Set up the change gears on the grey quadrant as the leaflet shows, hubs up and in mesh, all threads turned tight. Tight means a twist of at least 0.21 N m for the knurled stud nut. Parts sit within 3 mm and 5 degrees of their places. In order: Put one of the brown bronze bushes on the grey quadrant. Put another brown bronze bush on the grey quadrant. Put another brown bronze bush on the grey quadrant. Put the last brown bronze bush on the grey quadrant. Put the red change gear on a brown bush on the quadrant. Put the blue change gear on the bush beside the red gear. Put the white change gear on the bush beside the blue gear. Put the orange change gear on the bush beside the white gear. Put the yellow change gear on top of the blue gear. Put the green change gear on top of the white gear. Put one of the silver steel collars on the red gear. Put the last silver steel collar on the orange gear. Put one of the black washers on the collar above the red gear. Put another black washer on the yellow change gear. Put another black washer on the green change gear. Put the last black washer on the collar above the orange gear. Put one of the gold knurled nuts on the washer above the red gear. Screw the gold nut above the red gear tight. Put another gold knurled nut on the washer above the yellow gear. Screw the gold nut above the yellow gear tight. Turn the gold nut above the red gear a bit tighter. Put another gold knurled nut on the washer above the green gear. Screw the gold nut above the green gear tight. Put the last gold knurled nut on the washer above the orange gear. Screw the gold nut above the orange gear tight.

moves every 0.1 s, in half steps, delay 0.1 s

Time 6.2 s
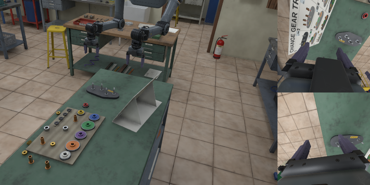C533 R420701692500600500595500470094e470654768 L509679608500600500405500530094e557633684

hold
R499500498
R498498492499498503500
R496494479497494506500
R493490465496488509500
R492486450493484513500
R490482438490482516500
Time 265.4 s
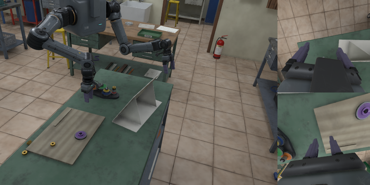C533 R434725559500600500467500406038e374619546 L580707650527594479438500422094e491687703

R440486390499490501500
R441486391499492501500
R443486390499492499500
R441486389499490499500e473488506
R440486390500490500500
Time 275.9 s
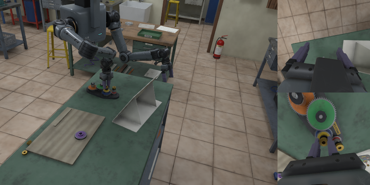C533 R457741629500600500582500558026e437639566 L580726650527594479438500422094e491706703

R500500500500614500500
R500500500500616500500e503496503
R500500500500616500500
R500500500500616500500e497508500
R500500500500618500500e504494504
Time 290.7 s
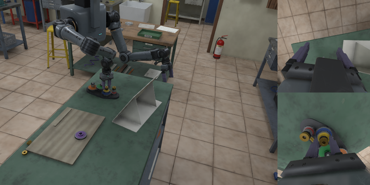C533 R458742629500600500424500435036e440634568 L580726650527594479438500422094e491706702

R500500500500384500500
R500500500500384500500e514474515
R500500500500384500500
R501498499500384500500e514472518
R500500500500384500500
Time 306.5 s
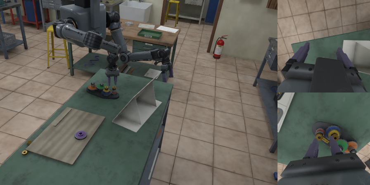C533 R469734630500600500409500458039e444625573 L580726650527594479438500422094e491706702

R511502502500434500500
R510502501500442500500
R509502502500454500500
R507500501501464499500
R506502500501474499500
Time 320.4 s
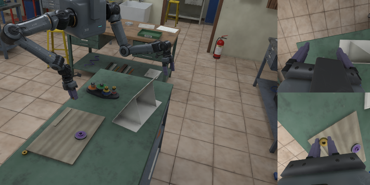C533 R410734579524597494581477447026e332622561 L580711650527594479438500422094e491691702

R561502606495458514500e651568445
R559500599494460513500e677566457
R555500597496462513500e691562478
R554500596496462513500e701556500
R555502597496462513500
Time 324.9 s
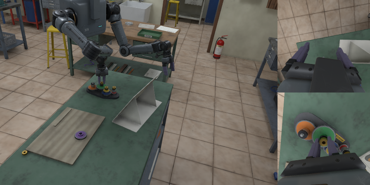C533 R447741643500600500597500523026e440644575 L580711650527594479438500422094e491691702

R500500500500616500500
R500500500500616500500e500500500
R500500500500618500500e501496499
R500500500500616500500
R500500500500616500500e499500499
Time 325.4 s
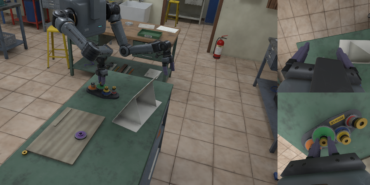C533 R447741643500600500563500422026e439645575 L580711650527594479438500422094e491691702

R500500500500618500500e500500500
R500500500500616500500e503496500
R500500500501616499500e501496499
R500500500500616500500e497504497
R500500500500616500500e500500500
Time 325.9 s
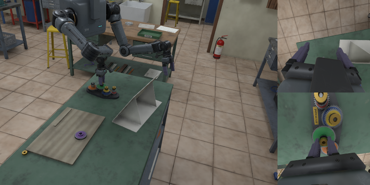C533 R447741643500600500458500409026e439645575 L580711650527594479438500422094e491691702

R500500500501618499500e497502500
R500500500500618500500e503496500
R500500500500616500500e500500500
R500500500500616500500e501498501
R500500500500616500500e503496500
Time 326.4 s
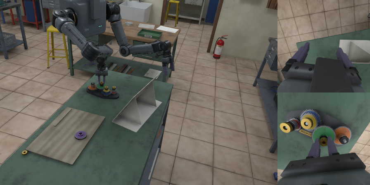C533 R447741643500600500400500498026e439646575 L580711650527594479438500422094e491691702

R500500500500618500500e500500500
R500500500500618500500e501498501
R500500500500610500510
R500500500500568500500e496508499
hold
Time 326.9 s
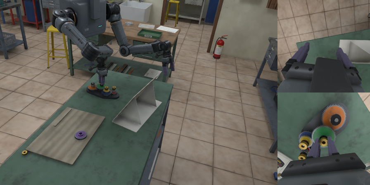C533 R447741643500600500453500588026e439646575 L580711650527594479438500422094e491690702

hold
hold
hold
R500500500500492500500
R500500500500450500500
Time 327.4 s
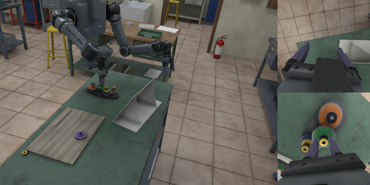C533 R447741643500600500462500592036e439646575 L580711650527594479438500422094e491691702

R500500500500406500500
R501500499500388500500e520470507
R501500501500384500500
R501500501500384500500
R500500500500384500500e520468510
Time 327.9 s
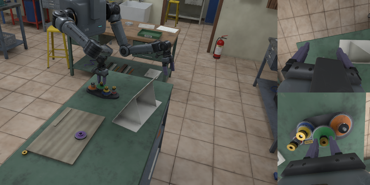C533 R447741643500600500406500535036e443641577 L580711650527594479438500422094e491691702

R499500499500384500500
R500500500500384500500
R499500501500382500500e522466514
R500498500500382500500
R500500500500384500500
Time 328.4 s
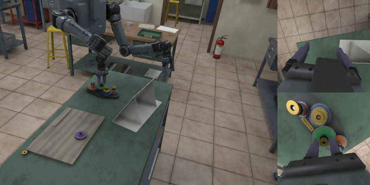C533 R447741643500600500427500431036e449632580 L580711650527594479438500422094e491691702

R500500500501384501500e507484507
R500500500501384501500e501494501
R500500500500384500500e498502496
R500500500500384500500e501498501
R500500500500384500500e499502499
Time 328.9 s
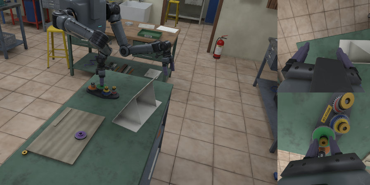C533 R447741643500600500530500405036e451628582 L580711650527594479438500422094e491691702

R500500500500384500500e501498499
R500500500500384500500e500500497
R500500500500382500500e503496503
R500500500500382500500e501498499
R500500500500384500500e503496503
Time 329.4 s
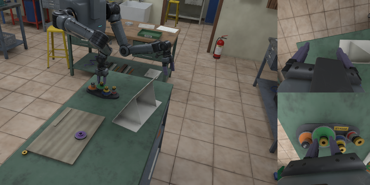C533 R447741643500600500599500486036e451628583 L580711650527594479438500422094e491690702

R500500500500392500464e498502496
R501500499500432500500
hold
hold
R499500501500500500500
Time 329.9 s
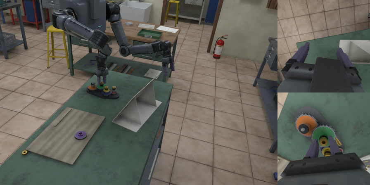C533 R447741643500600500582500557036e451628583 L580711650527594479438500422094e491691702

hold
hold
hold
R499500501500550500500
R499500501500600500500
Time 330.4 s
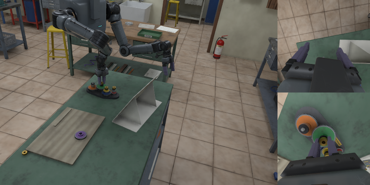C533 R447741643500600500585500552026e451628583 L580711650527594479438500422094e491691702

R499500501500616500500
R500500503500618500500
R501500501500618500500
R501500501501618499500
R501500501501616499500
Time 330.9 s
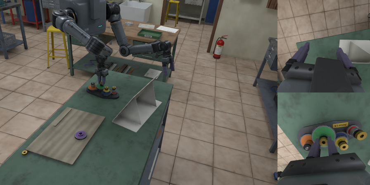C533 R446741643500600500585500447026e445637578 L580711650527594479438500422094e491691702

R501500501500616500500
R501500501500616500500
R503500500501618499500
R503500500500618500500e487518496
R503500500500616500500e503498503
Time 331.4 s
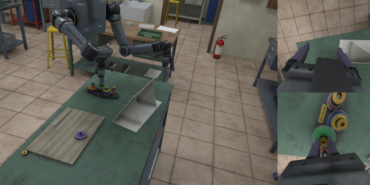C533 R446741643500600500490500401026e439646575 L580711650527594479438500422094e491690702

R503500500500616500500
R503500500499618499500e501500499
R501500499499616499500e504496501
R501500499500616500500e500500500
R501500499500618500500e503496500
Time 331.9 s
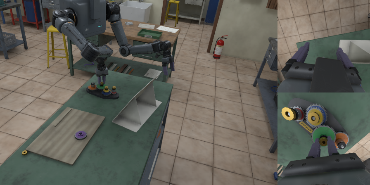C533 R447741643500600500406500466026e439646575 L580711650527594479438500422094e491691702

R501500499500616500500e500500500
R500500497500616500500e503494500
R500500497500618500500
R500500497500618500500e501498501
R500500497500608500510e506492503
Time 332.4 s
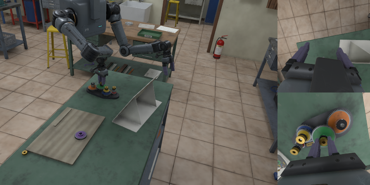C533 R447742643500600500429500570026e438647575 L580711650527594479438500422094e491691702

R499500499500566500500
hold
R499500499500504500500
hold
hold
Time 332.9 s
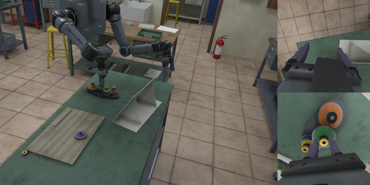C533 R447742643500600500463500593036e439646575 L580711650527594479438500422094e491691702

R500500500500490500500
R500500500500450500500
R500500500500406500500e519474509
R500500500500386500500
R501498501500384500500
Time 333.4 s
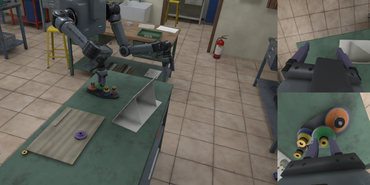C533 R447742643500600500423500564036e441643576 L580711650527594479438500422094e491691702

R500500500500384500500e520470510
R500500500500384500500
R500498500500384500500
R500500500500384500500e522468517
R500500500500384500500
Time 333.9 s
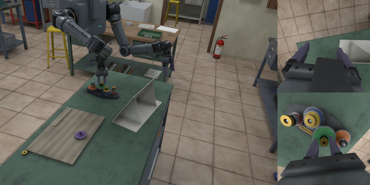C533 R447742643500600500409500459036e446635578 L580711650527594479438500422094e491691702

R501498501500382500500
R500500500500382500500
R500500500500384500500e507486504
R500500500500384500500e496506496
R500500500500384500500e499502499
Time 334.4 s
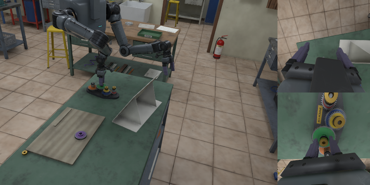C533 R447741643500600500497500400036e451628583 L580711650527594479438500422094e491691702

R499500499500384500500e499502501
R500500500500384500500e501498501
R500500500500384500500e499502499
R500500500500384500500e503496505
R500500500500382500500e500500500
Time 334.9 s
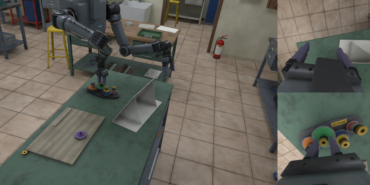C533 R447741643500600500589500454036e451629582 L580711650527594479438500422094e491691702

R500500500500382500500e501498501
R499500499500384500500e500500503
R500500500500392500463e501498501
R500500500500434500500
R500500500500478500500
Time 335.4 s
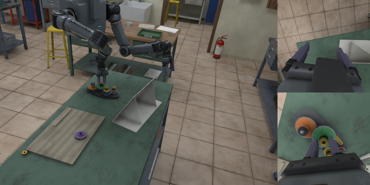C533 R447742643500600500585500553036e451628583 L580711650527594479438500422094e491691702

hold
R500500500500500500500
R500500500
hold
hold
R500500500500550500500
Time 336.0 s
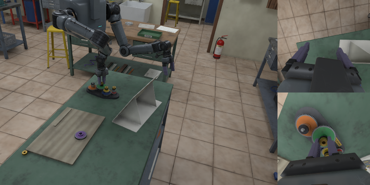C533 R447742643500600500582500557026e452628583 L580711650527594479438500422094e491691702

R500500500500600500500
R500500500500616500500
R500500500500616500500
R500500500500616500500
R500500500501616501500
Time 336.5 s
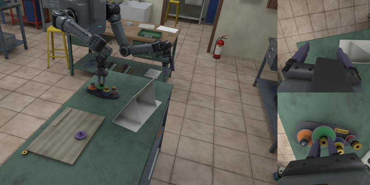C533 R447742643500600500598500478026e447635579 L580711650527594479438500422094e491691702

R500500500500616500500
R500500500500616500500
R500500500500618500500e481524488
R500500500500616500500
R500500500500616500500
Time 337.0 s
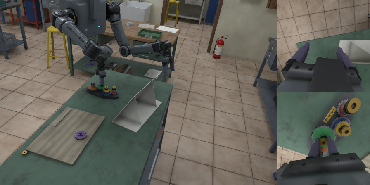C533 R447742643500600500523500403026e441643576 L580711650527594479438500422094e491691702

R500500500500616500500e491512498
R500500500500616500500e500500500
R500500500500618500500e500500500
R500500500500618500500e503496500
R500500500500616500500e500502500
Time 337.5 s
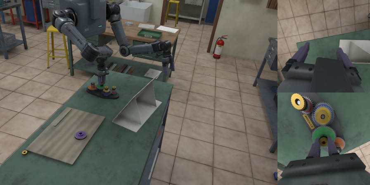C533 R447742643500600500423500437026e438646575 L580711650527594479438500422094e491691702

R500500500500616500500e504496501
R500500500500618500500
R500500500500616500500e501498501
R500500500500616500500e504494501
R500500500500616500500e503498503
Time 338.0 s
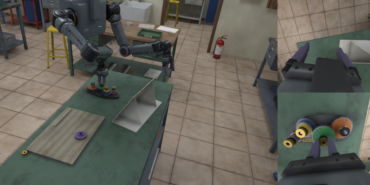C533 R447742643500600500409500542026e439646575 L580711650527594479438500422094e491691702

R500500500500610500510e503496503
R500500500500568500500
hold
hold
R500500500500500500500
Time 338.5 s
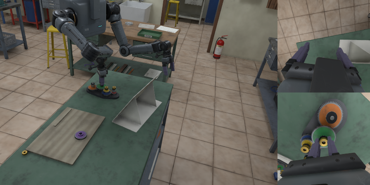C533 R447742643500600500462500592026e439646575 L580711650527594479438500422094e491691702

hold
R500500500500492500500
R500500500500450500500
R500500500500406500500e520472507
R500500500500388500500
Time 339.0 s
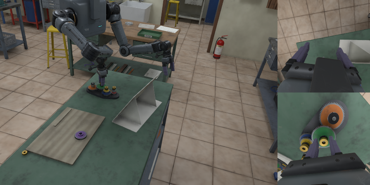C533 R447742643500600500447500585036e440645575 L580711650527594479438500422094e491691702

R503498500500384500500
R500500500500384500500
R500500500500384500500e522468514
R500500500500382500500
R500498500500382500500
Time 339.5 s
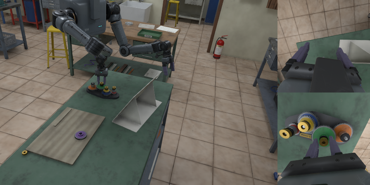C533 R447742643500600500400500492036e446637578 L580711650527594479438500422094e491691702

R500500500500384500500e522466517
R500500500500384500500
R500500500500384500500e510484509
R500500500500384500500e500498497
R499500499500384500500e495504493
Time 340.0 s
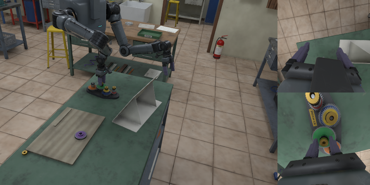C533 R447742643500600500464500407036e451629583 L580711650527594479438500422094e491691702

R500500500500384500500e500498497
R500500500500382500500e500500500
R500500500500382500500e503494500
R500500500500384500500e500500500
R500500500500384500500e501498501
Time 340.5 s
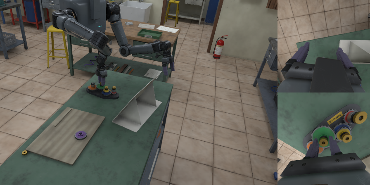C533 R447742643500600500569500428036e451629582 L580711650527594479438500422094e491691702

R500500500500384500500e500500500
R500498500500384500500e497504500
R500500500500384500500e499502499
R500500500500392500463
R500500500500432500500
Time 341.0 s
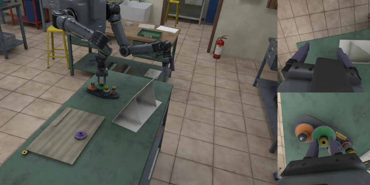C533 R447742643500600500595500530036e451629582 L580711650527594479438500422094e491691702

hold
hold
hold
hold
hold
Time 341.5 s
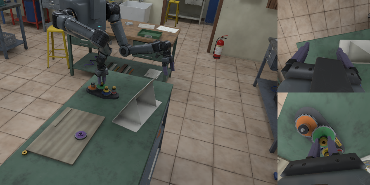C533 R447742643500600500582500557027e452627584 L580711650527594479438500422094e491691702

hold
R500500500500550500500
R500500500500600500500
R500500500500614500500
R500500500500616500500
R500500500500616500500
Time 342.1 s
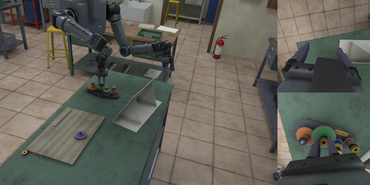C533 R447742643500600500599500490027e449632580 L580711650527594479438500422094e491691702

R500500500500616500500
R500500500500618500500
R500500500500616500500e481526488
R500500500500616500500
R500500500500618500500
